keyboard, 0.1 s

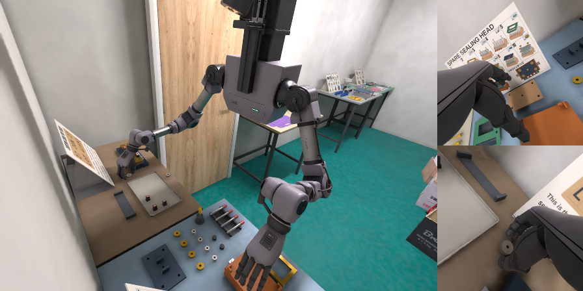R -447 778 925, 0 100 0, -51 0 -86, 44, tips 15 18 124, 23 76 126, 5 76 125, -11 40 66, -27 38 59. L 148 596 344, 0 100 0, 69 0 72, 96, tips 15 12 123, 26 -105 124, 5 -106 125, -16 -106 122, -40 -102 103. Base. Camera 795, 4 51 86, 100 -8 0

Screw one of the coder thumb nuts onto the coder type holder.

R> x1 index 0 -2 0 middle 0 -1 0
